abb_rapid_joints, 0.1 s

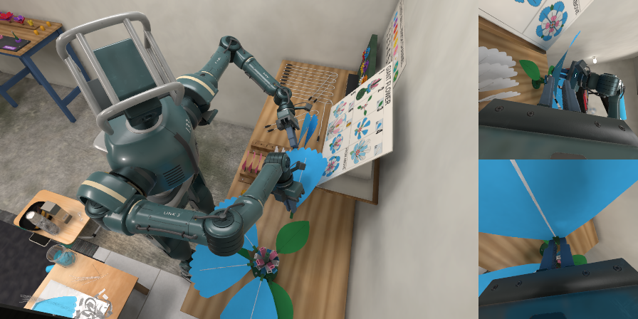R joints 97 -5 -107 84 -104 83 15, 469 73 1023, 38 -16 -91, 89 -20 40, 9. L joints 83 98 -102 119 -12 34 -37, 404 277 1113, 51 -82 -28, -30 -47 83, 17. Torso joints 487. Base. Camera 492 -365 1877, -26 53 -81, 92 40 -3
T_ROB_R: MoveAbsJ [97.2,-5.3,-106.9,84.0,-103.6,82.6,15.0], vmax, fine, tool0;
T_ROB_R: g_MoveTo 9.0;
T_ROB_L: MoveAbsJ [83.2,97.6,-102.3,119.2,-12.4,34.0,-37.0], vmax, fine, tool0;
T_ROB_L: g_MoveTo 16.6;
Set_torso [487.0];
Set_base [0.0,0.0,0.0];

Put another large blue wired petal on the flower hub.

T_ROB_R: MoveAbsJ [96.5,-1.5,-106.0,84.6,-101.3,82.5,14.2], vmax, fine, tool0;
T_ROB_R: g_MoveTo 0.1;
T_ROB_L: MoveAbsJ [83.1,99.0,-101.5,115.9,-13.2,39.9,-38.9], vmax, fine, tool0;
Set_base [0.1,0.0,0.0];
